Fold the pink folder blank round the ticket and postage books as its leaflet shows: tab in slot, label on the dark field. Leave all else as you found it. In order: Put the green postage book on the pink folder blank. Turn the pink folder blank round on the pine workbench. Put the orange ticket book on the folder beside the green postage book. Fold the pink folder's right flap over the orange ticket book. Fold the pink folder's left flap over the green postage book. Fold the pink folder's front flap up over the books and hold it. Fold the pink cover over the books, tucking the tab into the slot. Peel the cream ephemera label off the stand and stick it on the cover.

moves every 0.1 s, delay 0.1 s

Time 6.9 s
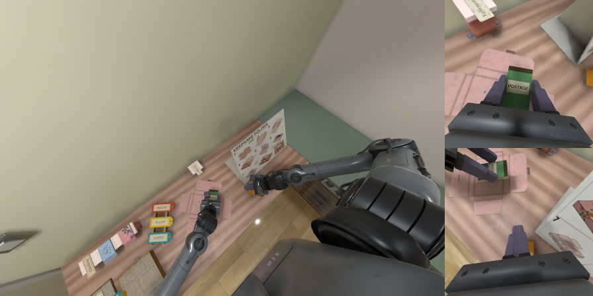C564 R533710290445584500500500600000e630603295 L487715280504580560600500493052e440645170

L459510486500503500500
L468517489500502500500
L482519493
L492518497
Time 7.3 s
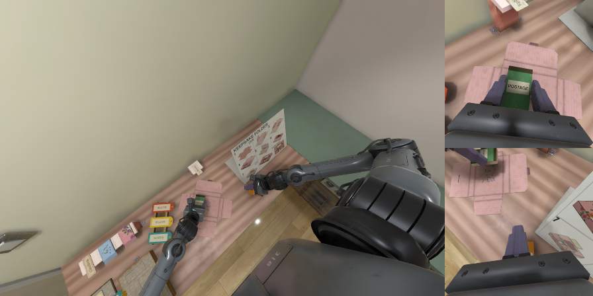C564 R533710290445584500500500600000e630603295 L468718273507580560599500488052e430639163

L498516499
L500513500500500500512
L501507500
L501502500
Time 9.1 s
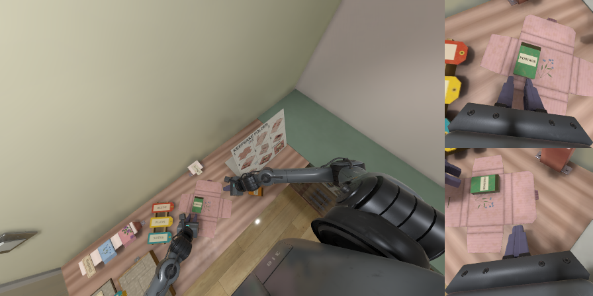C564 R501720290445584500500500600000e610631288 L460723253502583555600499498024e428635149

R472508500 L499501496
R486504501
hold
hold
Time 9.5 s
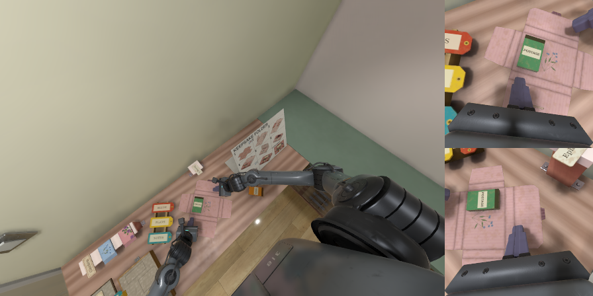C564 R488724290445584500500500600000e599638287 L459724250500584555600500499000e428634147

R500500500
R499501500 L500501500
R500506500 L500506500
R500510500 L500511500
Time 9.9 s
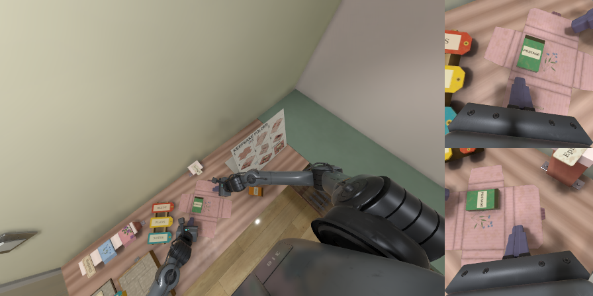C564 R488724290445584500500500600000e598638287 L459724250500584555600500499000e428634147

R500511500 L500511500
R500509500e497504495 L500509500
R499505500500499500500 L502505497500499500500
R497504499500498499500 L505505493499498500500
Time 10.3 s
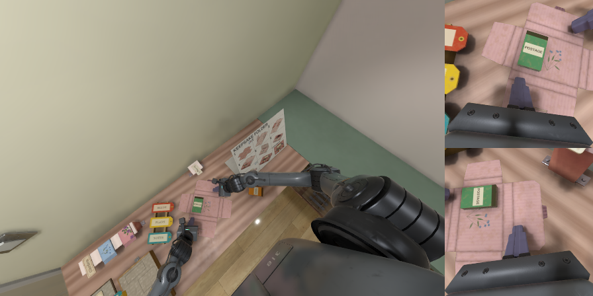C564 R488728290445584500500500600000e597639286 L459728250500584555600500500000e429635148

R495504498500497499500 L509505488499498500500
R493503497500497500500 L512505484499497499500
R491504495500496500500 L516505481499496499500
R489504495500495500500 L518505480499496500500
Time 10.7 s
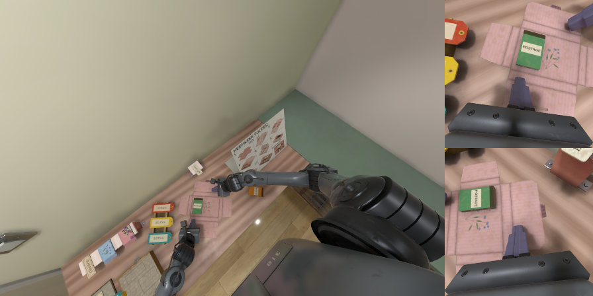C564 R486728290445584498496500600000e595640286 L461728247498583555600500504000e431635146

R487504495499495500500 L519505481499495500500
R486504494499495500500 L521505482498495499500
R486504493500495500500 L521505484498495499500
R486504493500494499500 L520505486499495499500
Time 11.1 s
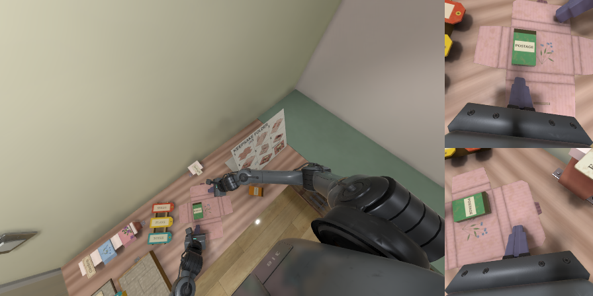C564 R480728289445584494489500599000e589641288 L468727241493583555599500512000e435636142

R486504492499494499500 L521505488499495499500
R486504491499494500500 L521504490499496500500
R486504491500495500500 L521504492499496500500
R486504491500495500500e482499508 L520504494499495500500
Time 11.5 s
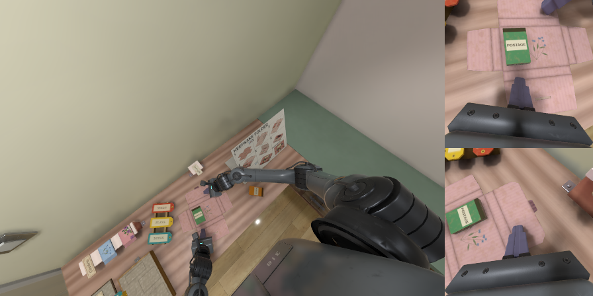C564 R474728287446584490481500598000e583642289 L475727237490583554598500519000e441639141

R486504491499495500500 L519504496499495499500
R486504491499495500500 L519504499499495499500
R488504490500495499500 L517504499499496500500
R491504491500496499500 L515504500499497500500
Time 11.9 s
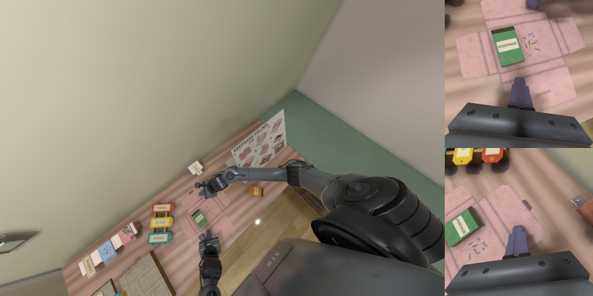C564 R467728284447583485473500596000e575642292 L483728236485584553596500527000e448642142

R493504493500497500500 L510504500499497500500
R495504495500498500500e491499504 L508504501
R498504496 L505504500500499499500
L503504499500500499500
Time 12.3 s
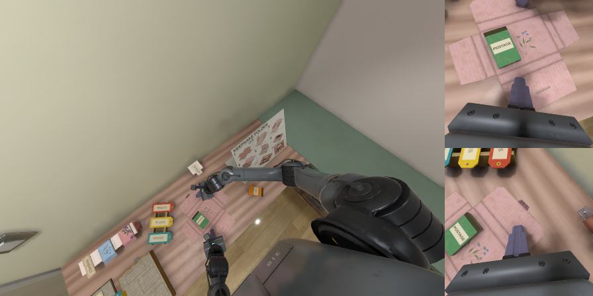C564 R463728282448584483468499595000e571642293 L487728236482584552595501532000e453645144

hold
hold
R504504499 L500504498
R506504501499502500500 L497504498499502500500
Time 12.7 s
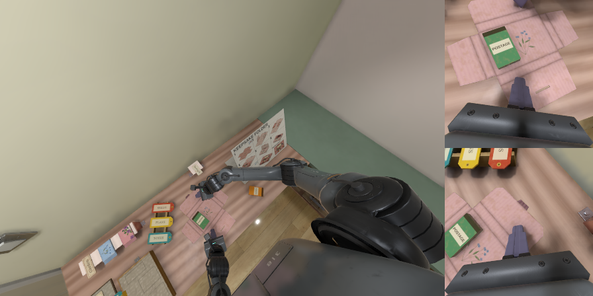C564 R463728281448584483469499595000e571641293 L488728237482583552595500532000e453645144

R511504504499503499500 L493504497499503500500
R513504505500503499500 L489504497499503500500
R512504505500503499500 L489504497499503500500
R510505503500503499500 L491504498
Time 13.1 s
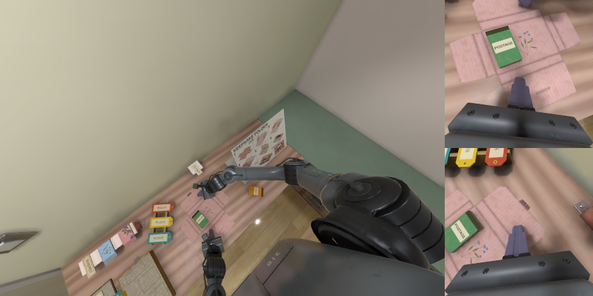C564 R466728283446583485472500596000e574641293 L485728236485584553596499528000e450643143

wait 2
R504504500
hold
R504502500 L498502499
R505491500 L498495499500501501500
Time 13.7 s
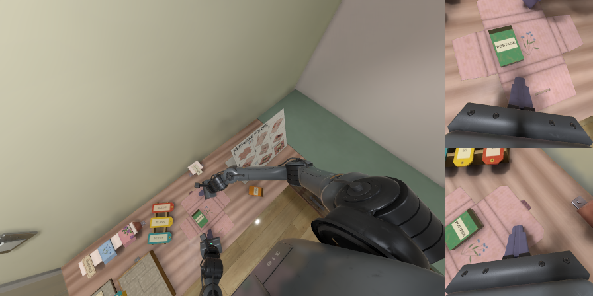C564 R467728284446583486474500597000e576641293 L484728236486584553596499527000e448642142

R508478499 L498486500500502501500
R520472498500503499500 L499482503500508500500
R536476497500505499540 L499484504500514500500
R546486494500506499540 L498488505501517500500
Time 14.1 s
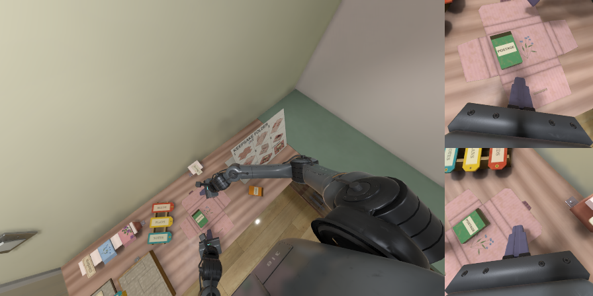C564 R470721284447584486475500597000e582638295 L483723236487584553597500524000e444641141

R549495494500508499540e548485493 L496490507501517499500
R550499494500508499540 L494492509501518499500
R551500494500508500540 L493495510500518500500
R552500498500508500540 L493496511500517500500
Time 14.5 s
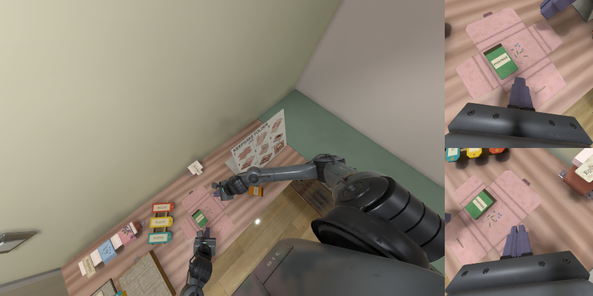C564 R493716281447585493487500599010e603632294 L481718239503583556600500495000e433635141

R552501500500508499540 L493497511501518499500
R550502504500508499540 L492498509501518499500
R550502506500508500526 L491498509500517500500
R551502510500508500500 L493498510500518500500
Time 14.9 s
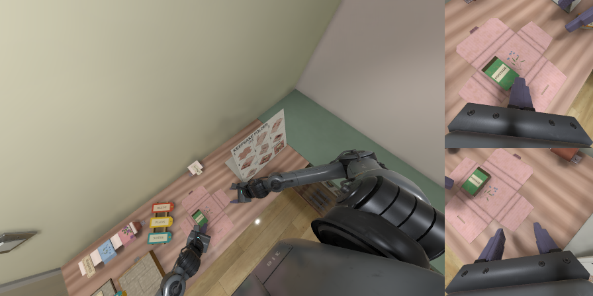C564 R513716281448585499497500600061e619619294 L479717243516583554596500472000e425631146

R550503511500507499500 L493498510500518499500
R548503512500506499500 L492497510500517499500
R546503511500505499500 L492497509500517500500
R540503509500503500500 L492497509501518500500
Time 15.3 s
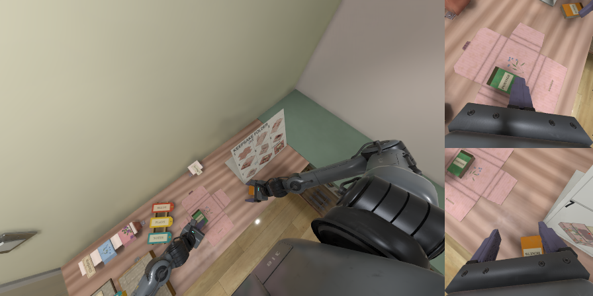C564 R538717287448586505510500600080e629605296 L474715248532582547583500445000e418628153

R530502506 L492498509501517500500
R515501503 L495498505500510500500e497499512
L499499502e501501503
L500501499
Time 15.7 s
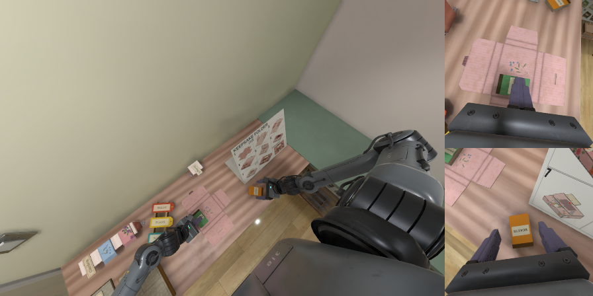C564 R551717290448585506513500599080e631597298 L471714251541582540569500428000e415626160

R500500500
R500501501
R498509500
R495516500500501500500
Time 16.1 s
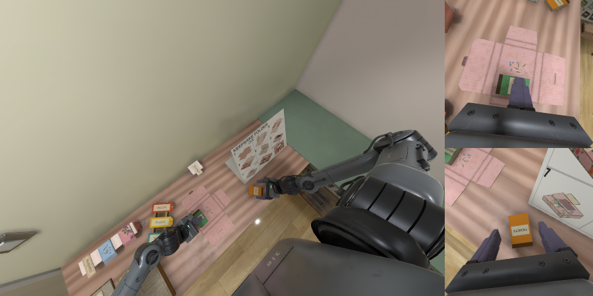C564 R551718290449586506513500599080e631598298 L472714251541582540569500427000e415627160

R494517500
R495515501500501499468
R496513501
R497511500500500500500
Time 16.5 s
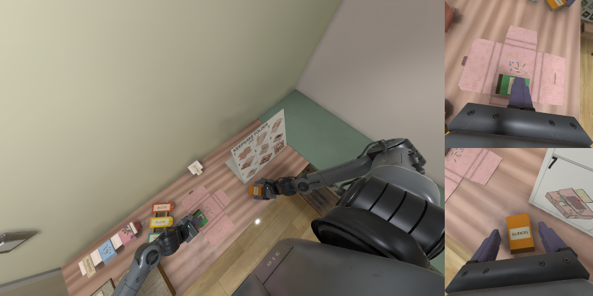C564 R549725290449586507514500599080e630605295 L472714251541582540569500428000e415627160

R498506499
R500502500
hold
hold
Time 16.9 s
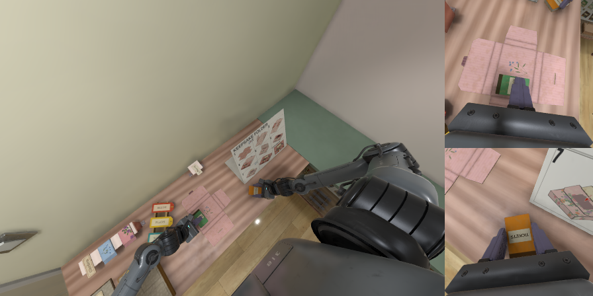C564 R548727290449586507514500599052e629607294 L472714251541582540569500428000e415627160

R500491500500500500495
R499481500
R491473498500504500500
R480471494500509500500
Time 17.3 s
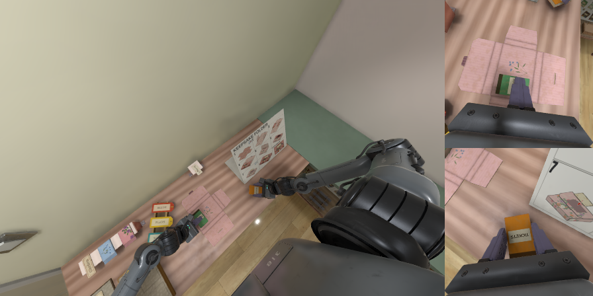C564 R548723290449586507514500599052e630604295 L471714251541582540569500428000e415627160

R467481490500512500500
R457493487500514500500
R452499485501514500500
R452500484501514500500e482548464
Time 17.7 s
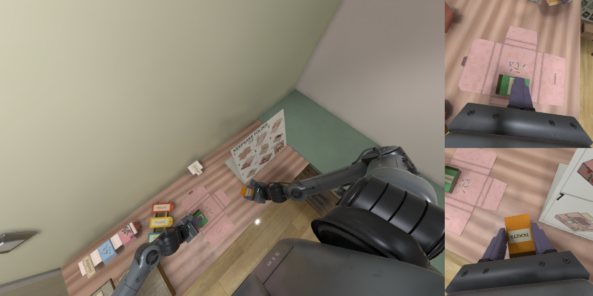C564 R535715286451586515530500595052e629609292 L472714251541582540569500428000e415627160

R453501485500515500500
R453501485500515500500
R453500485500514501500
R453500485500515500500e453539473
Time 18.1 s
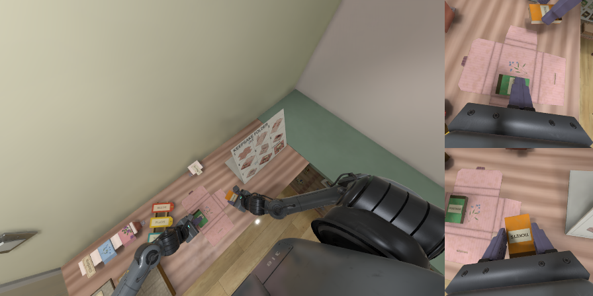C564 R511715278456586527553500585052e618630276 L471714251541582540569500428000e415627160

R454501485500515500500e443534488
R454502485500514500500e438528501
R460508488500511500500e442520505
R469515490500508500500e453513503
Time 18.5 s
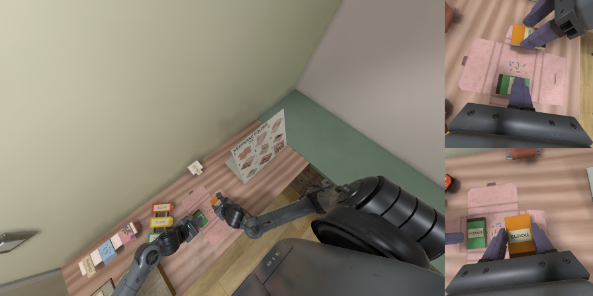C564 R491716271463586536570501571052e595645269 L471714251541582540569500428000e415627160

R483519494500505500500e473506498
R494519497
R499516499
R501513500500499500512
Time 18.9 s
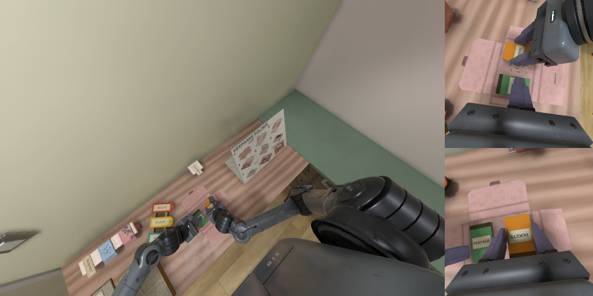C564 R484725269465586538574500567052e581649268 L471714251541582540569500428000e415627160

R500507500
hold
R500500500
hold
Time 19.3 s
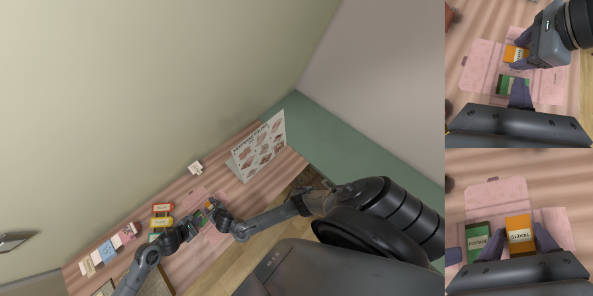C564 R484727269465586538574500568064e581649267 L471714251541582540569500428000e415627160

hold
R500492501
R502483502501500500460 L501501501
R508481507501500501460 L510505509500501500500
R516485513501500501460 L519510516
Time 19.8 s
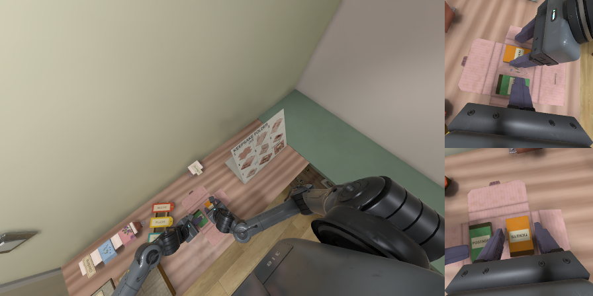C564 R485722269465585538574500568064e581649269 L472715252541582539569500427000e415627160

R525494519502501501460 L521515518500502500500
R527501520502501501460 L515518513
R526505520501500502467 L507512506
R526505521501500502500 L503504501
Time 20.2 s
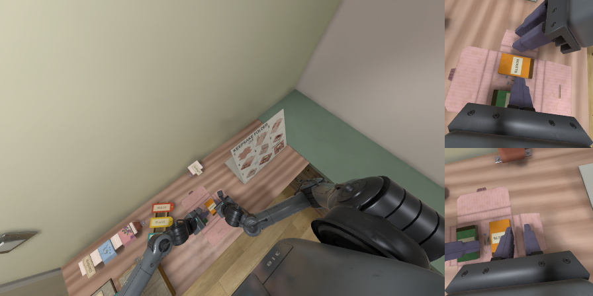C564 R494720276464584541574500567024e591645275 L479721258542582538567500426000e420632169

R526505520501500501500
R522504518501500501500
R518504514501499501500
R514503510
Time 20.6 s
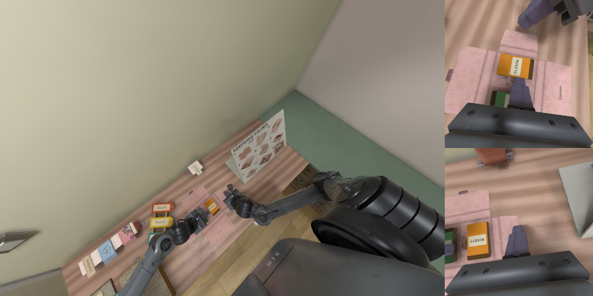C564 R505722286462582542574500567000e601639280 L480722258542582538567500426000e421633169

R508502506501500500500
hold
hold
hold
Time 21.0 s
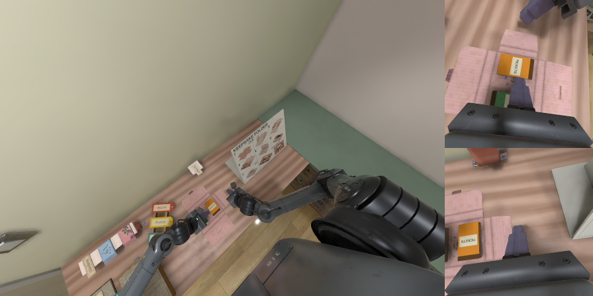C564 R508723288461582542574500567000e604637282 L480722258542582538567500426000e421633169

R498506499502500497500 L501508501
R497513498505500495500 L501515501
R497513498505500495500 L500515500
R500510499503500496500 L500512500
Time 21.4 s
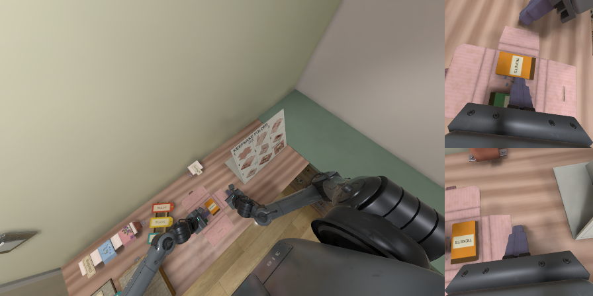C564 R507727288465582546574493567000e601640280 L480726258542582538567500426000e422634170

R501505501502500498500 L501511501
L501510500
L500511498
hold
hold
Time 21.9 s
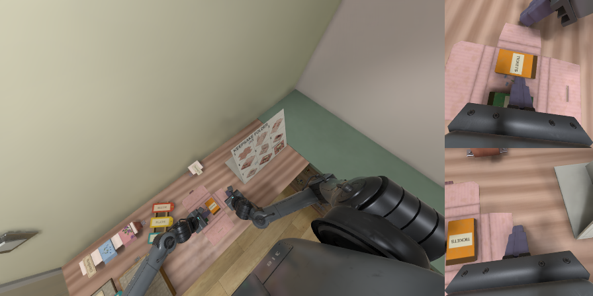C564 R507728287467581548573490567000e598642278 L480728259543581539567500426000e424635171

R500501500
R498500500
R497500499
R496499498
R497497498
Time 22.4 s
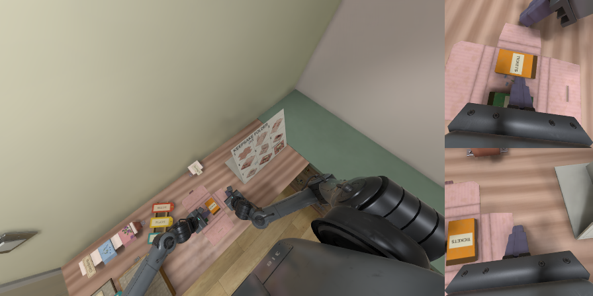C564 R507728287468581548573489567000e597642278 L480728259543581539567500426000e423635171

R497496498
R500496500
R501498502
R501501502
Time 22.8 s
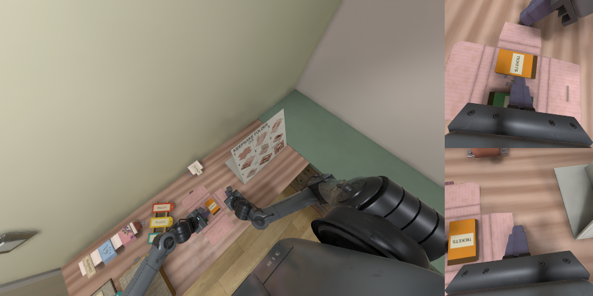C564 R507727287468581548573489567000e597642278 L480728259543581539567500426000e423635171

R501504501
R499503498
R498500497
R498496497
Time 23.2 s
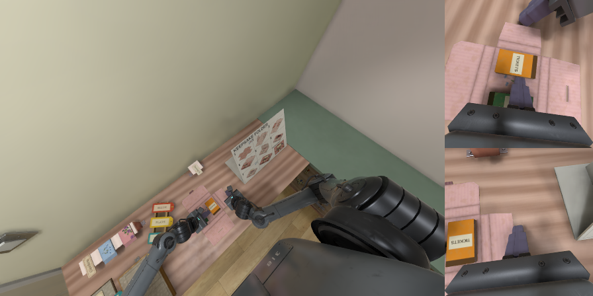C564 R507728288467581548573490567000e597642278 L480728259543581539567500426000e423635171

R497492497
R496488496498500502500
R495486495497500504500
R493485493495500505500
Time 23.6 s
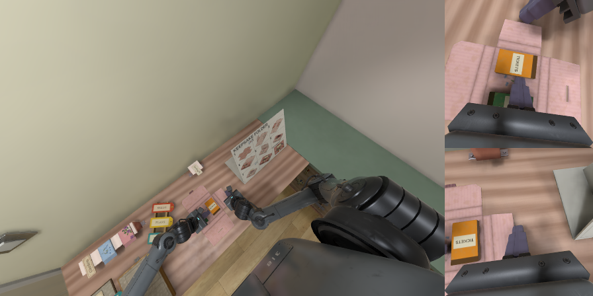C564 R506725287467581548574490567000e598641279 L480728259543581539567500426000e423635171

R491486491494499506500
R490489490496499505500
R489491490e497504493
R487494488
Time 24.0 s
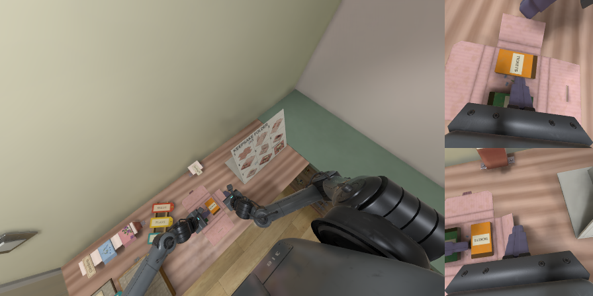C564 R504720285462582543574499567000e601640280 L480728259543581539567500426000e423635171

R487496487
R486498486
R486503486
R493512493
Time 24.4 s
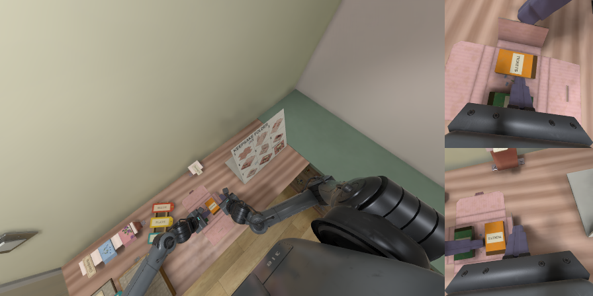C564 R498717279461582542574500568000e596643276 L480728259543581539567500426000e423635171

R503520502
R508521506
R507518505
R505513503
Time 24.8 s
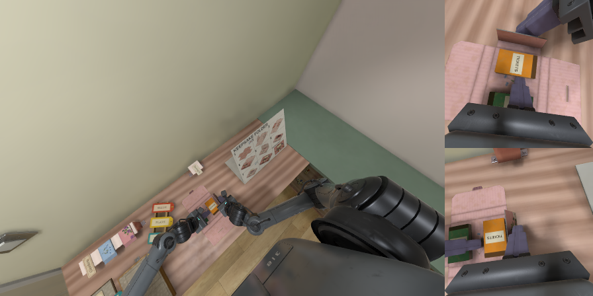C564 R497724278461582543574500568000e594644274 L480728259543581539567500426000e423635171

R502507501
R499503498
R497500497
R498498497
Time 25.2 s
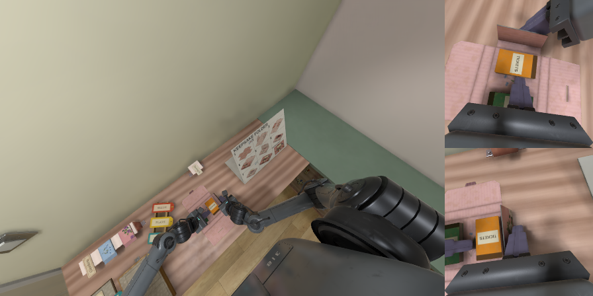C564 R498728279461582542574500568000e594644274 L480728259543581539567500426000e423635171

R498495497
R497493496
R496493495
R494494494
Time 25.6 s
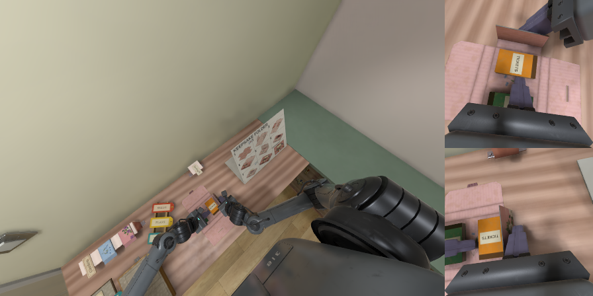C564 R497726279462582543574499567000e593645274 L480728259543581539567500426000e423635171

R493495493
R492497492
R492499492
R494502494
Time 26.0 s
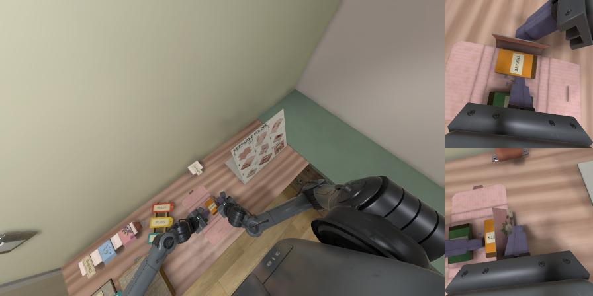C564 R495724277461582543574500567000e592645273 L480728259543582539567500426000e423635171

R496502496
R497502497
hold
R501500500
